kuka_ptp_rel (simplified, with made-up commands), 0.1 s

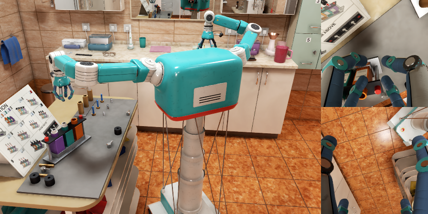R joints 86 77 -54 112 -69 105 149, 390 -300 319, 0 0 -100, 0 100 0, 126, tips 0 -73 123, 72 0 123, 0 72 123, -72 0 123. L joints 110 128 -114 98 -80 89 -33, 244 661 212, 0 0 -100, 93 -37 0, 33, tips 0 23 123, 23 0 123, 0 -23 123, -23 0 123. Torso joints 494. Base. Camera -1194 751 868, 81 -36 -47, -41 -91 0

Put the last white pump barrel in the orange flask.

R: PTP_REL {A1 0.05, A2 0.15, A3 0.09, A4 0.31, A5 0.14, A6 -0.02, A7 0.20}
L: PTP_REL {A1 -0.07, A2 -1.30, A3 0.39, A4 0.09, A5 0.58, A6 -0.04, A7 1.30}
L: GRIP(32.8)
SET_base({forward -0.3, left 0.0, turn_left 0.00})
